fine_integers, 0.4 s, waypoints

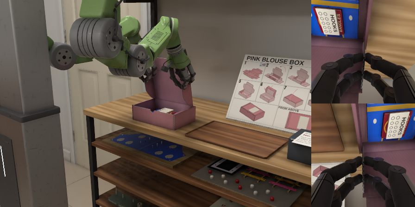R 550 -94 954, 43 0 -90, 3 100 1, 0, tips 18 -6 146, 18 7 146, -18 7 146, -18 -7 146. L 544 108 955, 42 3 -90, -9 100 -1, 0, tips 19 8 146, 18 -6 146, -18 -8 146, -18 5 146. Base. Camera -553 -923 1266, 72 64 -28, 67 -75 -1
55004,-9449,95442,374,27019,53,0,1830,-617,14623,1842,681,14570,-1842,655,14623,-1842,-662,14588,54364,10753,95541,-1195,26992,166,0,1855,753,14569,1842,-550,14572,-1842,-780,14613,-1842,529,14623,0,0,0

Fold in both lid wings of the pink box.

52575,-9048,93624,1688,24488,464,0,1827,1050,13684,1842,-1521,13351,-1842,-1692,13260,-1842,1568,13346,51980,10165,93627,-2419,24370,-163,57,1862,-849,13724,1842,1665,13323,-1842,1632,13308,-1842,-1909,13184,4,-10,-2
